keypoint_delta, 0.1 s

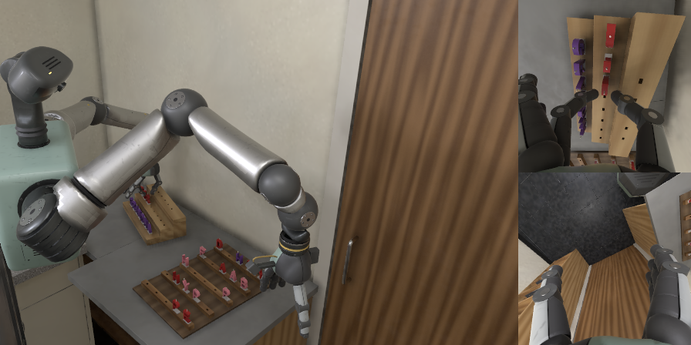R 97 709 783, 0 100 0, -40 0 92, 126, tips 0 -75 145, 23 74 147, 0 74 147, -23 74 147. L -417 1030 1791, -6 100 -4, 86 7 51, 17, tips 0 19 144, 23 -96 134, 0 -17 147, -23 -96 135. Base. Camera 2006, 2 45 89, 100 -5 0

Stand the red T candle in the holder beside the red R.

R500500500499500500499500500 L519484483503501502496501497t500501500i500494495m500500500r500495495 B500500500
